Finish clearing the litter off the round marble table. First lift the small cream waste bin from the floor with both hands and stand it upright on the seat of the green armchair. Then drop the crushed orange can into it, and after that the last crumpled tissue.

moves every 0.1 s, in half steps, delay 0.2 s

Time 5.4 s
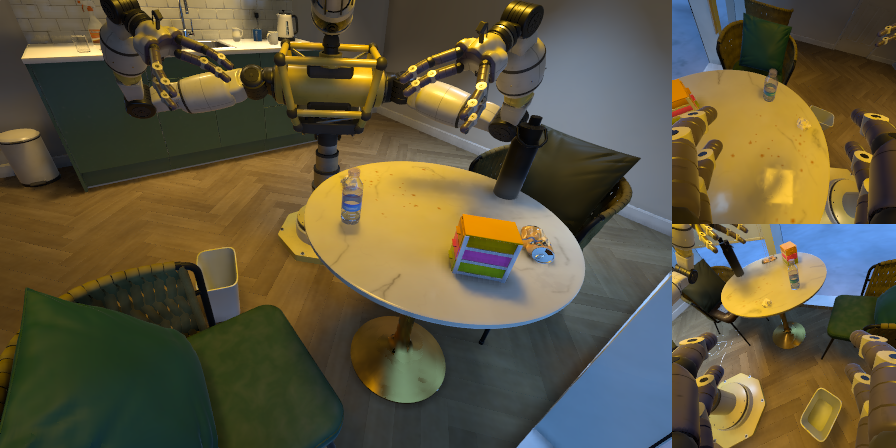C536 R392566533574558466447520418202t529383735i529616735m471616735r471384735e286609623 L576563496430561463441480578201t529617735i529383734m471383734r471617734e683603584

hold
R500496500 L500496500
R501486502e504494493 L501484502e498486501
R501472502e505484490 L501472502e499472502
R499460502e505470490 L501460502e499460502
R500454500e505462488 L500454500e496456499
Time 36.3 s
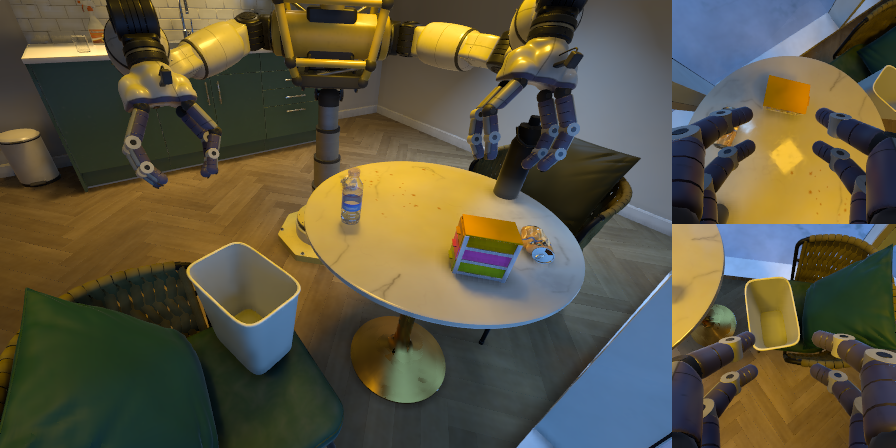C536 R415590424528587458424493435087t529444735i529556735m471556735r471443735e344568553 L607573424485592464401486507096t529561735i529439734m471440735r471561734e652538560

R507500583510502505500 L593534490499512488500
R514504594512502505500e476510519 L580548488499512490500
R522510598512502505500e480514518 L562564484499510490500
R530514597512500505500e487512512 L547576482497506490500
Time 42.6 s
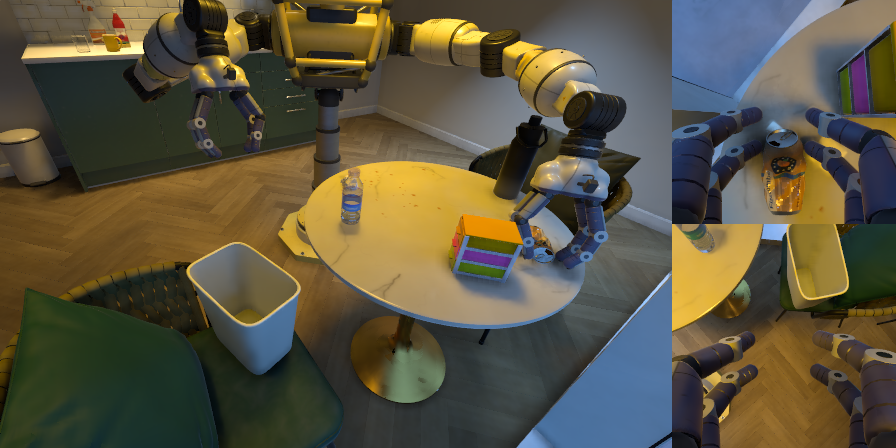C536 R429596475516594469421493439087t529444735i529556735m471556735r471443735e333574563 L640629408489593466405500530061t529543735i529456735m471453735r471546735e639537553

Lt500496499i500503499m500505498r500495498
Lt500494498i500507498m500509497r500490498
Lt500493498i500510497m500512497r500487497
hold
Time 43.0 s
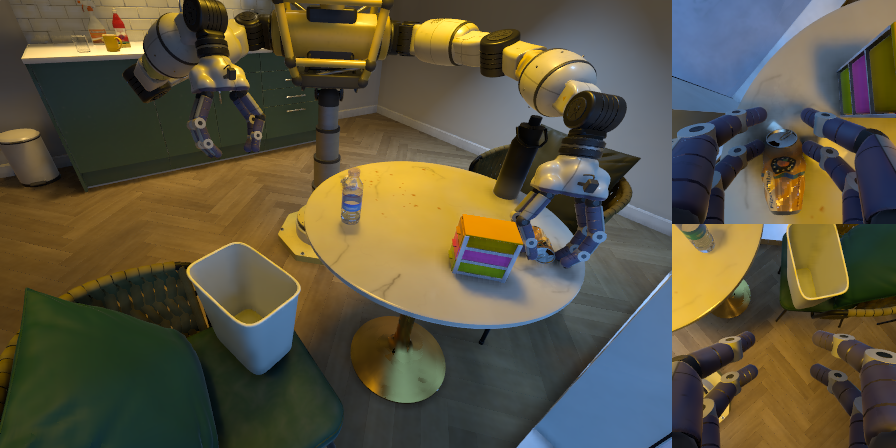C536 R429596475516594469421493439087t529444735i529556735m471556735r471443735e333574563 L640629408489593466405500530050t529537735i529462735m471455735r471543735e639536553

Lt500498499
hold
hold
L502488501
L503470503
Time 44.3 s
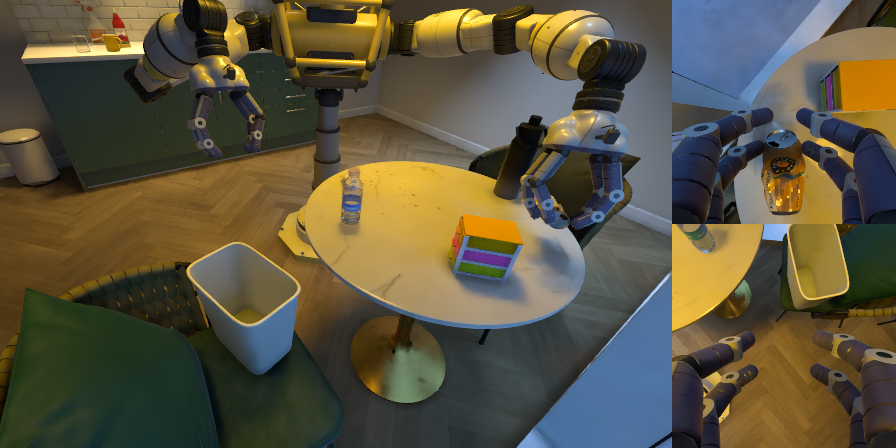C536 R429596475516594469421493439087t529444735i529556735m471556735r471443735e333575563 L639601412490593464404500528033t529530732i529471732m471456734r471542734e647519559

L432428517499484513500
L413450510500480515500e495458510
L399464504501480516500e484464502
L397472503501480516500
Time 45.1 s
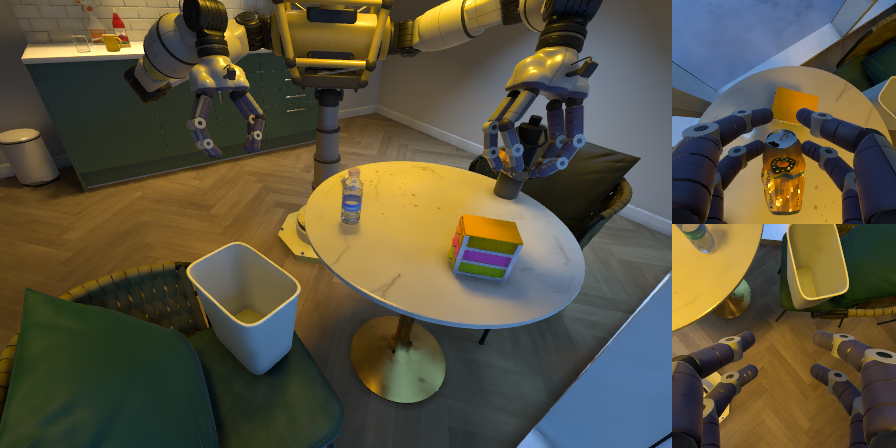C536 R429596475516594469421493439087t529444735i529556735m471556735r471443735e334575563 L606575417484590459401483501033t529530732i529471732m471456734r471542734e649499566

L392494494499478519500
L396494492499478517500
L396496492499480519500
L395498491499480519500
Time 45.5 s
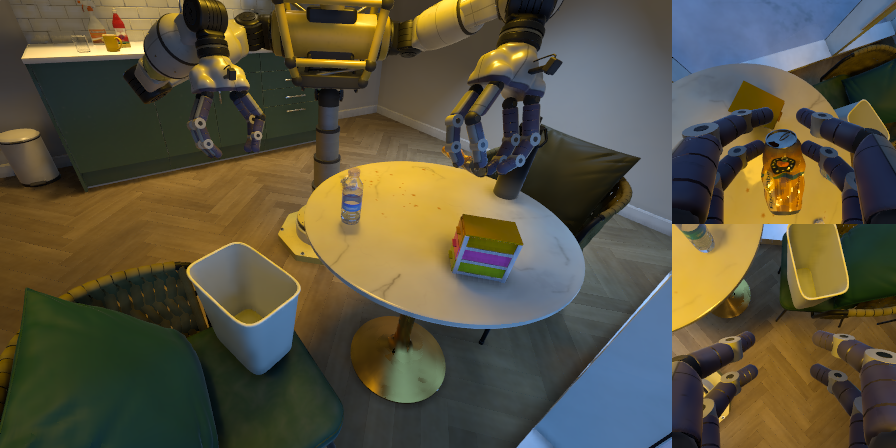C536 R429596475516594469421493439087t529444735i529556735m471556735r471443735e334575563 L583573416481587456406470483033t529530732i529471732m471456734r471542734e641495563

L396500486499480519500e451490483
L394500485499478519500
L394502485499478519500
L396502484499480519500
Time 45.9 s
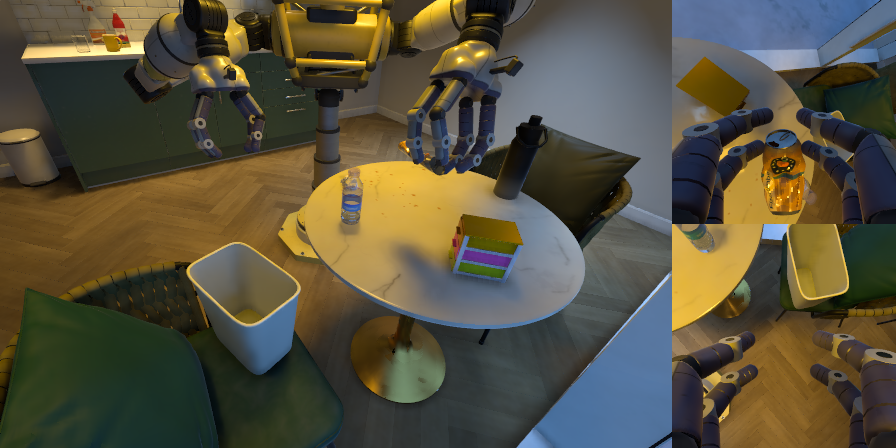C536 R430596475516594469421493439087t529444735i529556735m471556735r471443735e334575563 L559572414477585452415458467033t529530732i529471732m471456734r471542734e631493559

L397504482499480519500
L397504482499480519500
L394504480498480521500e434500481
L398504477498480521500
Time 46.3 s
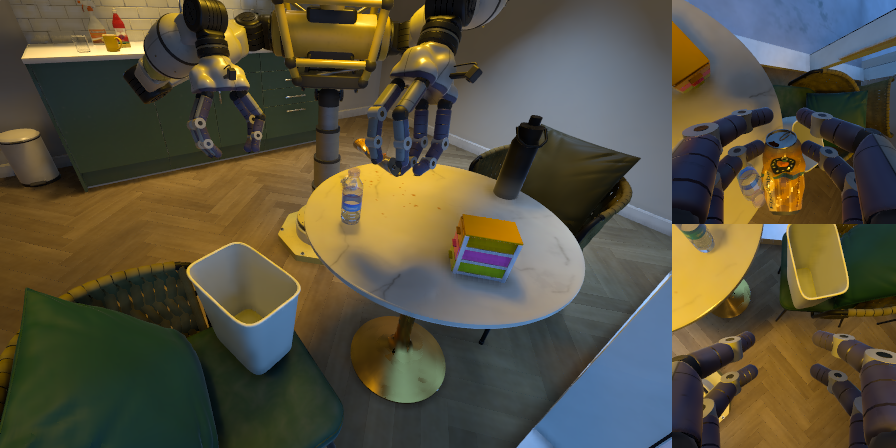C536 R429596475516594469421493439087t529444735i529556735m471556735r471443735e334575562 L536573410474582449429448452033t529530732i529471732m471456734r471542734e617492555

L396508478500480521500
L398516477499480519500
L400526477499480519500
L401532474498480521500
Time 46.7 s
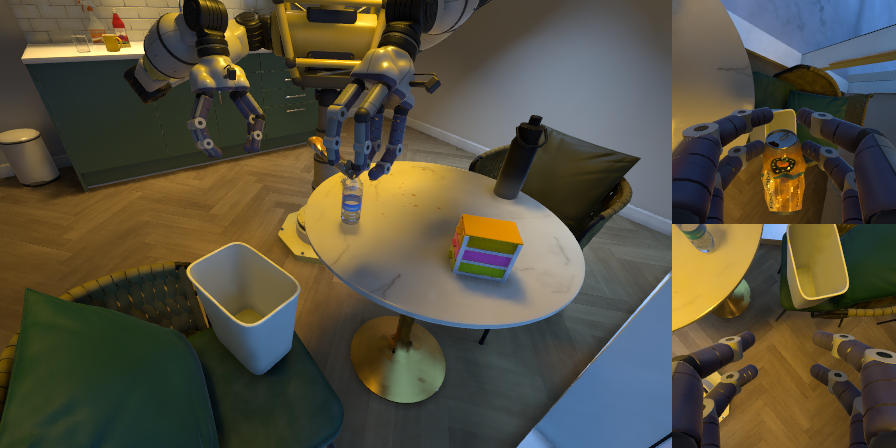C536 R429596475515594469421493439087t529444735i529556735m471556735r471443735e334575563 L513574406470578446447439441033t529530732i529471732m471456734r471542734e601495550

L410544476497480520500
L412556477497482520500
L417566478499482519500
L425576478499484519500
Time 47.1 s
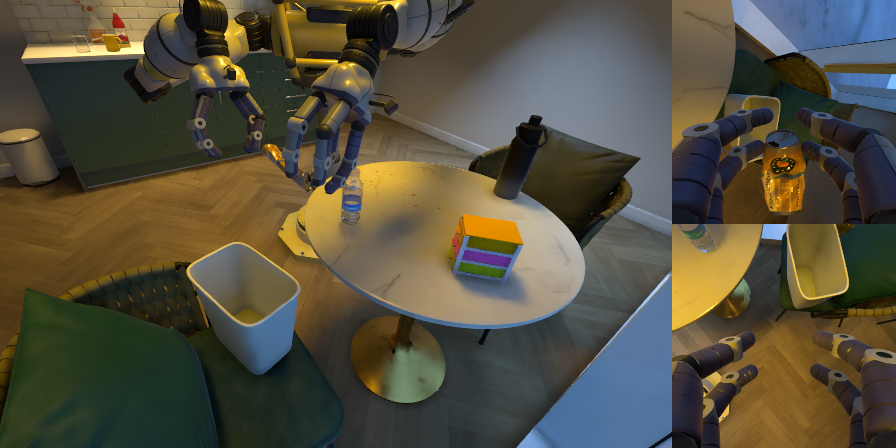C536 R429596475515594469421493439087t529444735i529556735m471556735r471443735e334575563 L491581401467575443466434433033t529530732i529471732m471456734r471542734e583502547

L438582480496486516500
L445590483498486515500
L453592482498488513500
L460592484497490511500e464586498
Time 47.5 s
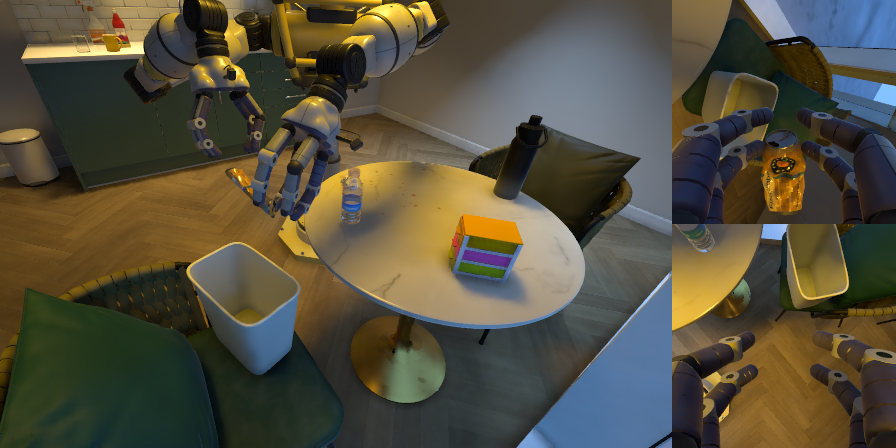C536 R429596475515594469421493439087t529444735i529556735m471556735r471443735e334575563 L474597397464572440484432428033t529530732i529471732m471456734r471542734e568517544

L469582488496492509500e470582498
L482568488496494507500e476560503
L488550493497496505500e483542505
L494536495497496503500
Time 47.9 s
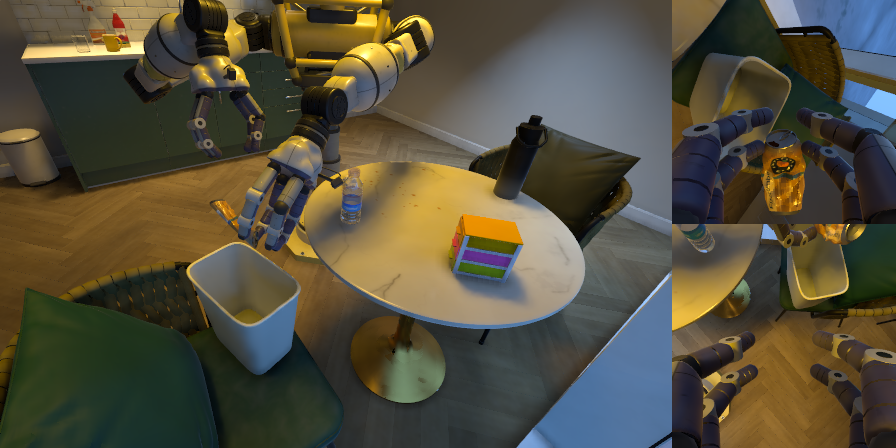C536 R429596475515594469421493439087t529444735i529556735m471556735r471443735e334575563 L465617394463570439496433426033t529530732i529471732m471456734r471542734e558536544

L499518496
hold
hold
hold
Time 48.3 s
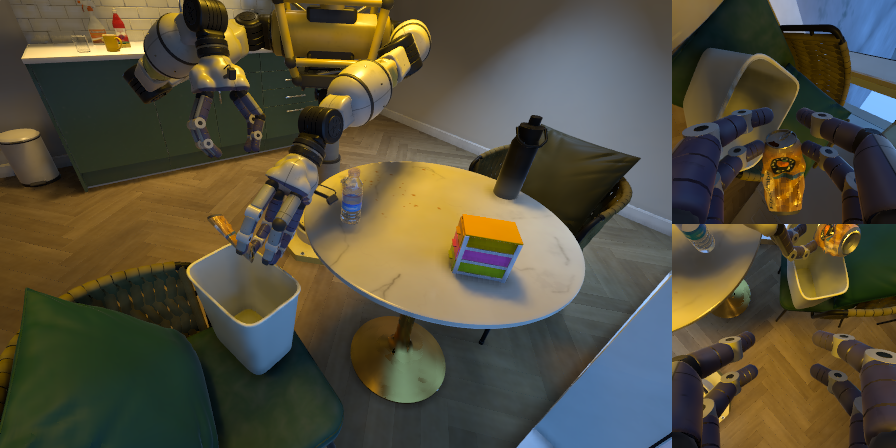C536 R429596475516594469421493439087t529444735i529556735m471556735r471443735e334575563 L463625393462568437499432427033t529530732i529471732m471456734r471542734e555543545

hold
R500500500 Lt500501500i500499500r500490497
R500498500 L500498500t500509502i500491502m500504499r500497499
R500496500e496488499 Lt500521502i500477503m500491500r500510500
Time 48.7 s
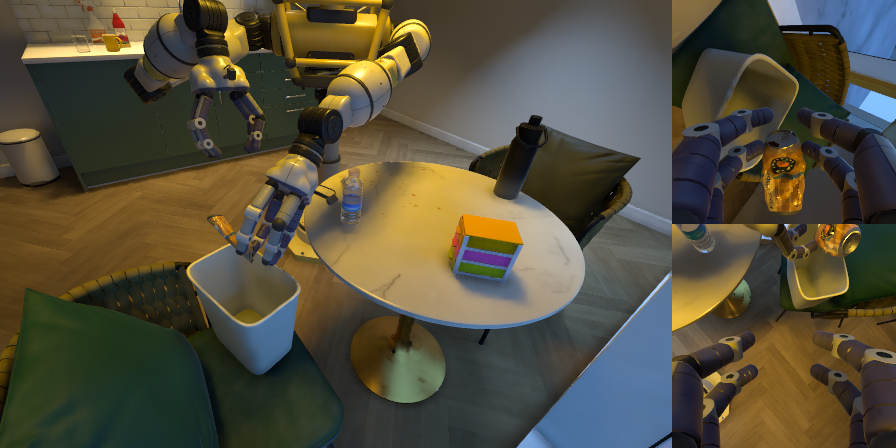C536 R429596475516594469421493439087t529444735i529556735m471556735r471443735e333575563 L463624393462568437499431427033t529530732i529471732m471456734r471542734e555543545

Re490480501 L500498500t500527502i500471502m500484500r500518500
R500496500e490480501 L500498500t500520500i500477501m500483500r500519500
Re487480504 L500496500t500510500m500490500r500511500
R500496500
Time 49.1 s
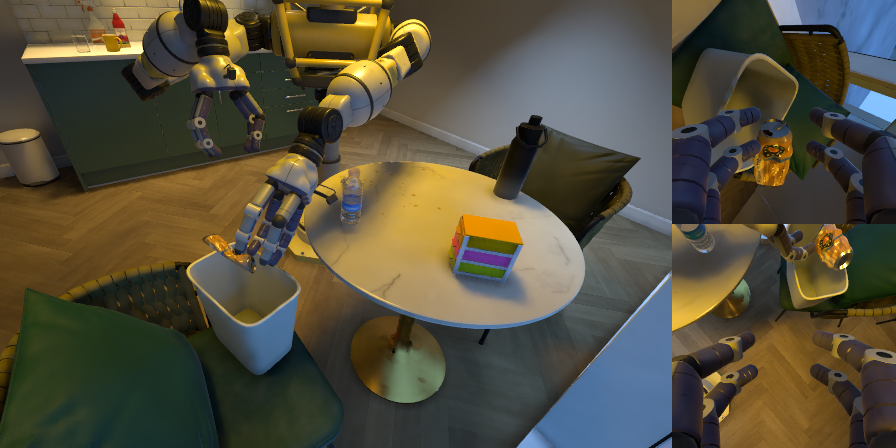C536 R429596475515594469421493439087t529444735i529556735m471556735r471443735e332572563 L463624393462568437499431427082t529555735i529447734m471445735r471554734e555542545

L500496500
R500498500 L500498500
R500498500 L500498500
R511502503 L500494500
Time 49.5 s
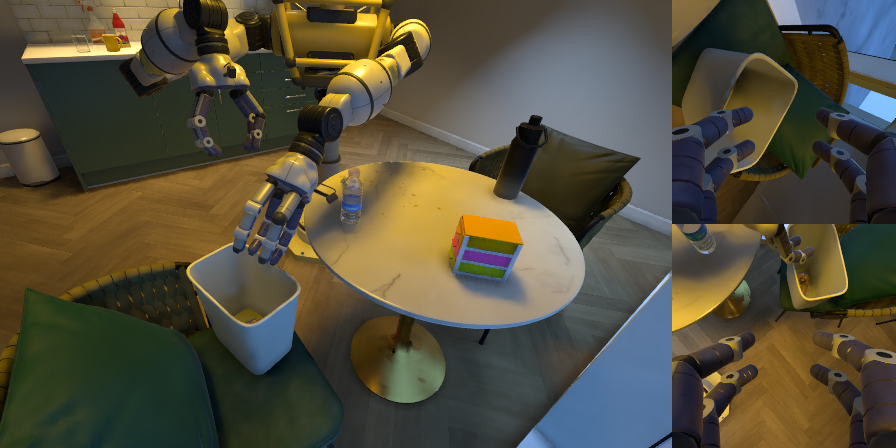C536 R430595475515594469421493439087t529444735i529556735m471556735r471443735e331569563 L463623393462568437499431427095t529560735i529439735m471439734r471561734e555542545

R527506507 L502488501
R548504513 L505472503
R565494517499500498500 L507454504502500499500
R581488520501502498500 L510438507501500498500
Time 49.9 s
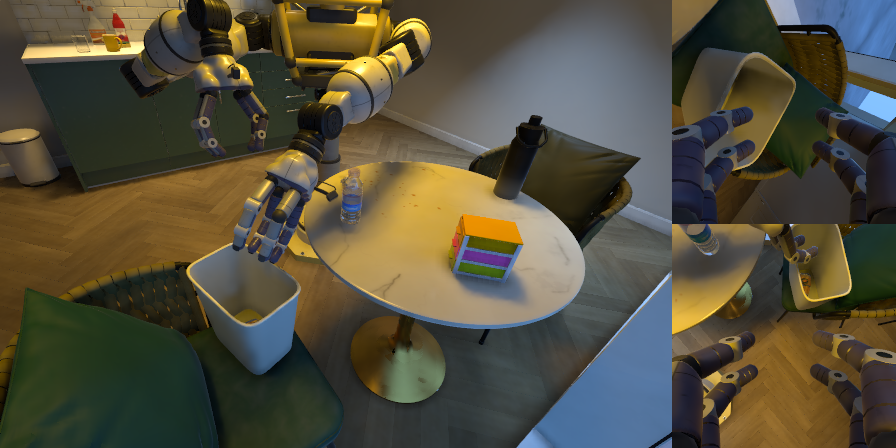C536 R433596476516594469421493439087t529444735i529556735m471556735r471443735e333570562 L463621393463567436499431427095t529560735i529439735m471439734r471561734e556540544

R591490526e549470461 L513430509
R597494526502502499500e548470463 L517428510503502497500
R597490526501502498500e558482463 L520428511505502496500
R598492528e565496465 L524428512505502494500
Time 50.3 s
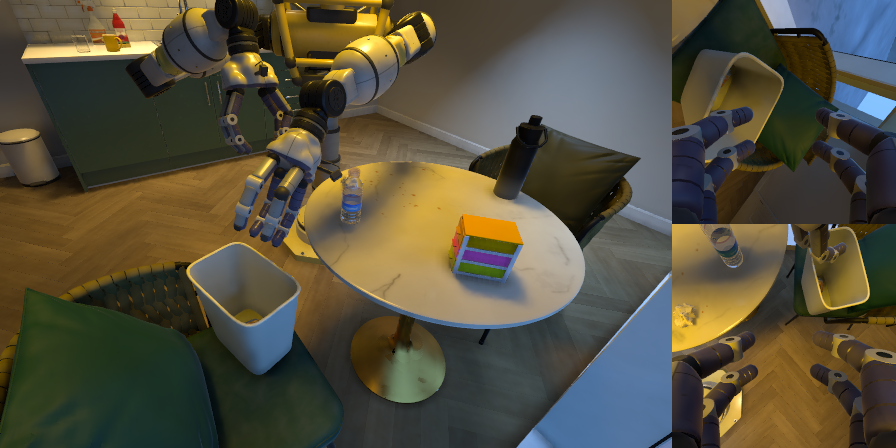C536 R452594480516594469420494441087t529444735i529556735m471556735r471443735e342568555 L465608395464568436499431428095t529560735i529439735m471439734r471561734e561529544

R598494528501500496500e558482469 L527432515505504494500
R598496528503500495500e554466470 L535430515504504493500
R598496528503500495500e563478472 L544432516508502491500
R596500529e568494474 L553438518509502489500
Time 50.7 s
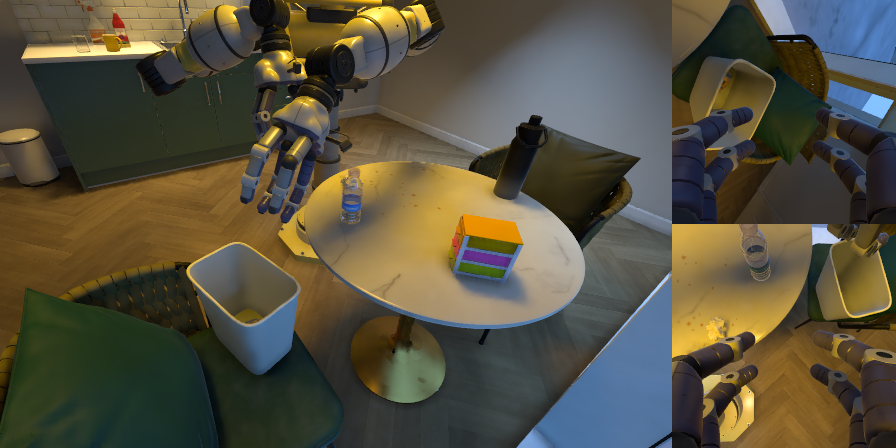C536 R476592487517594470418496442087t529444735i529556735m471556735r471443735e359561545 L472590398466571438494433426095t529560735i529439735m471439734r471561734e569514545

R591504528501500496500e567502479 L562442520508504485500
R587510527501500496500 L574448527510506485500
R577516522501500496500 L585454528512506482500
R563524515 L591466528513506482500
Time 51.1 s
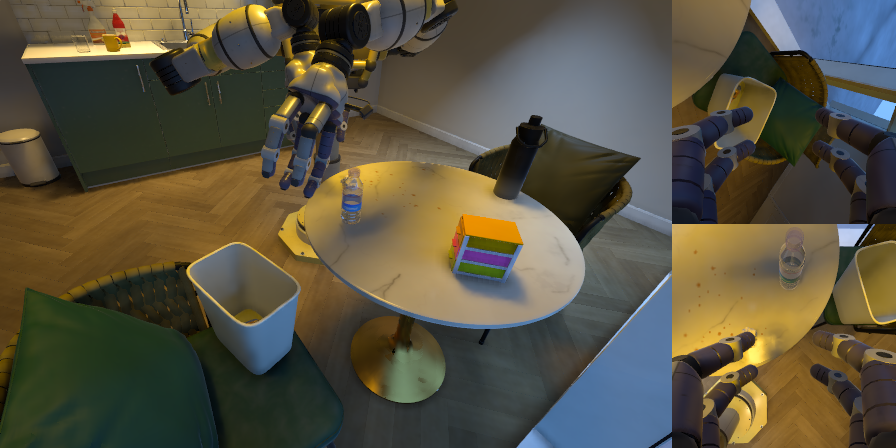C536 R497593493518594471418498443087t529444735i529556735m471556735r471443735e375560539 L486577403473577443486438423095t529560735i529439735m471439734r471561734e577502547

R549530511 L590472530514504483500
R538532508499500496500 L592476530512504484500
R533534505 L594480531512504482500
R525538501 L596486531514504483500
